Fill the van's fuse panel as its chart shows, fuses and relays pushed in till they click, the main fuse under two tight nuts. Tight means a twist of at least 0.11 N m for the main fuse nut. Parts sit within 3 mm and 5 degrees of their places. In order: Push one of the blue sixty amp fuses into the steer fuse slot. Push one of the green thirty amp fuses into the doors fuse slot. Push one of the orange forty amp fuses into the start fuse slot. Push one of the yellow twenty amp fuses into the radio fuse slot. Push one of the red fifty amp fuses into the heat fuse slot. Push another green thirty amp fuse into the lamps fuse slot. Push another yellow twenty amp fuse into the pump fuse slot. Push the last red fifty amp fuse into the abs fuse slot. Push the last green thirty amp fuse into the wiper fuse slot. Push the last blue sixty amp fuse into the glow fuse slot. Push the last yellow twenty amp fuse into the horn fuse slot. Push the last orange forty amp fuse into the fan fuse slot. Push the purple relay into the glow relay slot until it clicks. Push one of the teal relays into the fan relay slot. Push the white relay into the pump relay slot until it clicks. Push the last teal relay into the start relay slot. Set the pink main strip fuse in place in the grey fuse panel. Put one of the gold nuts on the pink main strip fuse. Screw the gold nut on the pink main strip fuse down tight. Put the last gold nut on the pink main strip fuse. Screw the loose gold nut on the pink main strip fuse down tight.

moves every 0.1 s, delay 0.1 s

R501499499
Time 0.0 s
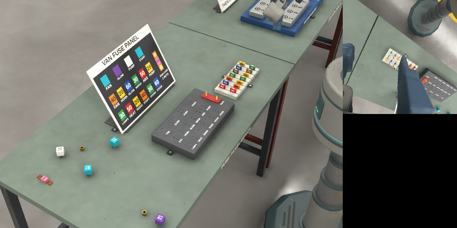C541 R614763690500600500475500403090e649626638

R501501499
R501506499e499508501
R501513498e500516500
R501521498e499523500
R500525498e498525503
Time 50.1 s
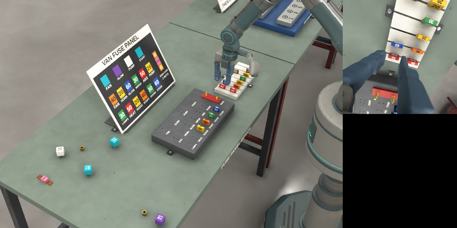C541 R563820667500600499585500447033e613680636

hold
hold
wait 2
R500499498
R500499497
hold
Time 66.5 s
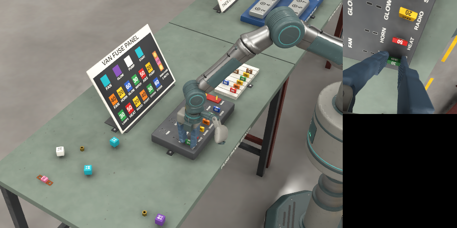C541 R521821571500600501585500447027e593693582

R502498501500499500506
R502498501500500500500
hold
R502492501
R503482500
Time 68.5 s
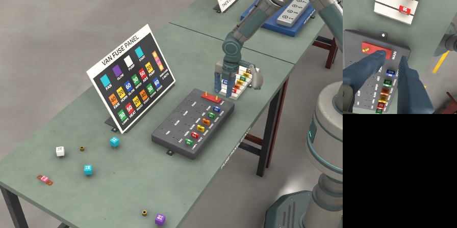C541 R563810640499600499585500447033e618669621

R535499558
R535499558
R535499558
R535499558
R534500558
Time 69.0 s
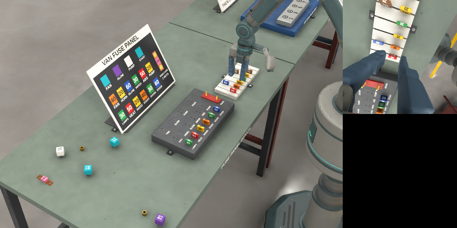C541 R579810666499600499585500447033e625668634

R530507550
R523518538
R513525523
R506524510
R502515502
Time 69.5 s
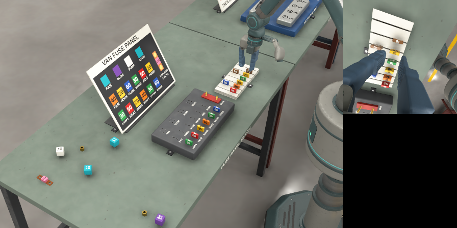C541 R592817688500600499585500447033e630674648

R501506499
hold
hold
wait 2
R500498498
R499498497
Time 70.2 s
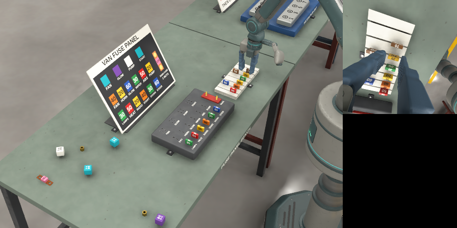C541 R592821689500600500585500447033e629676650

hold
hold
R501499499
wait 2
R501501499
R501505500
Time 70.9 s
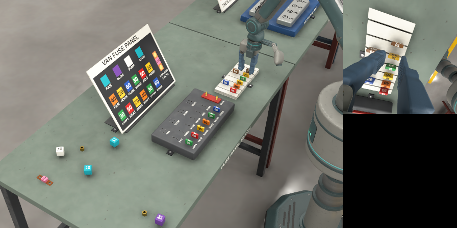C541 R592821688500600500585500447033e628676650

R500511500
R500516499
R501514498
R501507499501500500466
R501501499
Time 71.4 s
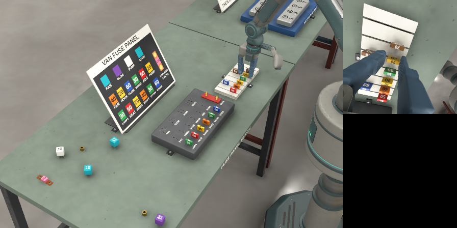C541 R592827689500600500585500447033e626680652

R501499498500500500500
hold
R501498499
R501488499
R500475498
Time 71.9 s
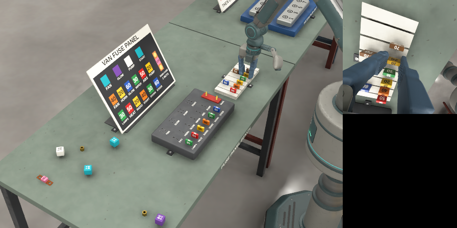C541 R592827688500600500585500447027e626681652

R495458493
R488449485
R475456471
R464473457
R456489449
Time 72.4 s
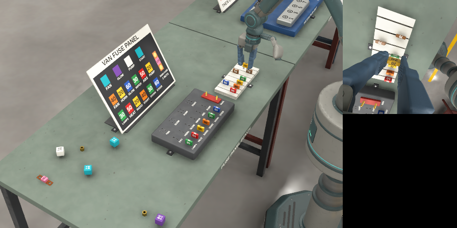C541 R585808681500600500585500447027e629669638

R454496447
R454499447
R455500447
R455499447
R454499447
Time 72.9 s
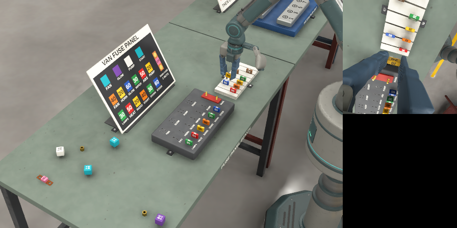C541 R565807658501600501585500447027e620670627

R454499446
R455501448
R462509456
R471518467
R484523481
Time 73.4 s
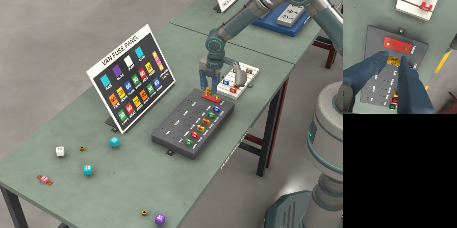C541 R541809631501600501585500447027e606678613

R494520493
R501513500
hold
hold
hold
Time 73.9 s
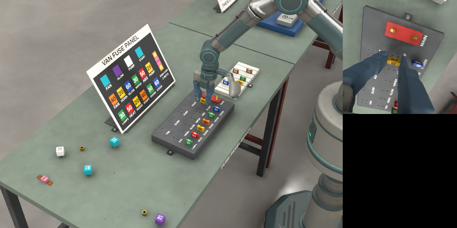C541 R538816628500600500585500447027e602681613

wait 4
R502499501
hold
R501499500
hold
hold
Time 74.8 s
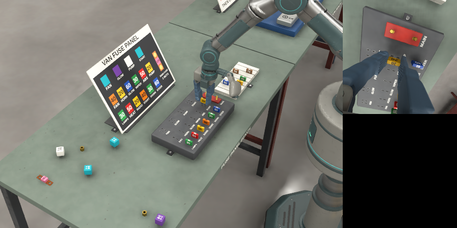C541 R538816628500600500585500447027e602681613

R501500500
R502501500
R502503499
R501506499
R501510499
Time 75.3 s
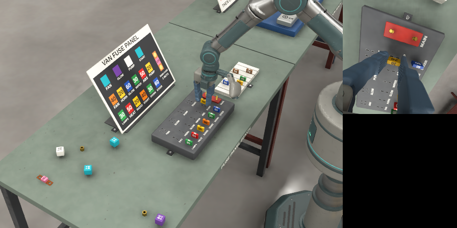C541 R538817628500600500585500447027e602682613

R501514500
R501516500
R501518500
R501518500
R501513499
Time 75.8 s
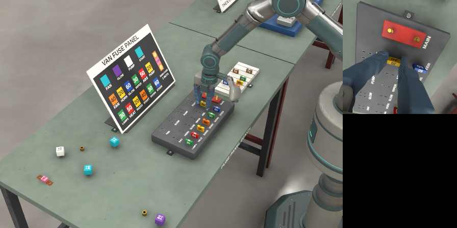C541 R538821628499600500585501447027e600684613

R501506499
R502500499
R502498499
hold
hold
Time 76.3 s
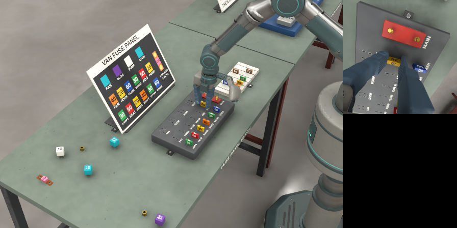C541 R538821628500600500585500447027e600684613

R502498499500500500510
R502498499500500500506
hold
hold
R501496500
R502486500
